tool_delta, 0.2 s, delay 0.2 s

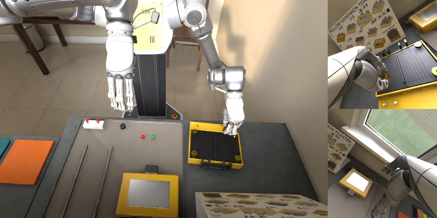R -96 393 392, 0 100 0, -4 0 -100, 104, tips 9 -10 133, 25 112 135, 7 113 135, -11 113 131. L 272 715 482, -1 100 0, -12 0 99, 16, tips 16 -34 134, 26 -66 136, 7 -66 135, -11 -46 60. Base. Camera 836, 0 77 64, 100 0 0

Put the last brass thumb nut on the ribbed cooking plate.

R500500500 L445491533499499491485t501488497i499508498m500504498r500501501 B500500500
